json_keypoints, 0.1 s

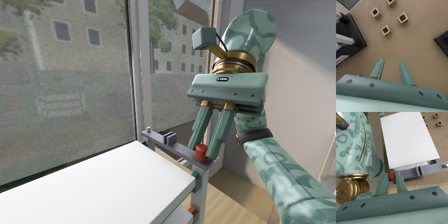R 322 -214 280, -4 58 -81, 100 8 0, 20. L 462 273 130, 42 0 -91, -65 -70 -30, 40. Base. Head -41 15. Camera 228 -61 382, 73 -63 -26, -65 -76 0
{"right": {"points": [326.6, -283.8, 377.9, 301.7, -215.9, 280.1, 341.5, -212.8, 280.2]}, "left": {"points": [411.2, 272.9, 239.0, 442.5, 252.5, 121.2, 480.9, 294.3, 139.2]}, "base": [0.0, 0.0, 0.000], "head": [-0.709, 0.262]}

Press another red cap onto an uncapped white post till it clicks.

{"right": {"points": [326.7, -282.0, 370.5, 311.5, -213.5, 272.6, 331.7, -211.9, 272.7]}, "left": {"points": [411.2, 272.8, 239.0, 442.4, 252.4, 121.1, 480.9, 294.2, 139.2]}, "head": [-0.707, 0.263]}
